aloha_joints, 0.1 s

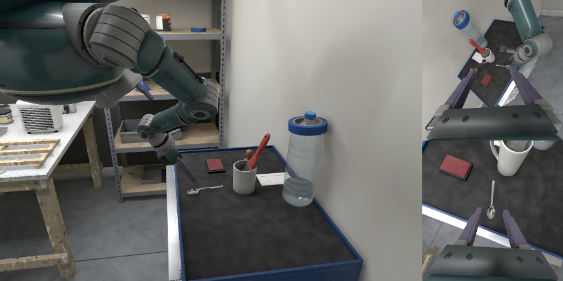R joints 53 13 -115 91 -157 83 133, 307 -97 82, 46 -25 -85, -48 -88 0, 48. L joints 36 40 -34 124 77 -75 135, 321 31 350, 19 -71 -68, -94 8 -34, 80. Torso joints 884. Camera -323 -647 600, 73 54 -42, 59 -80 1
[0.630, 0.705, -0.588, 2.169, 1.342, -1.317, 2.362, 1.00, 0.927, 0.225, -2.012, 1.581, -2.746, 1.455, 2.318, 0.60, 0.884]

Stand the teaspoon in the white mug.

[0.629, 0.706, -0.587, 2.170, 1.343, -1.316, 2.361, 1.00, 0.878, 0.189, -2.015, 1.439, -2.759, 1.358, 2.296, 0.60, 0.884]
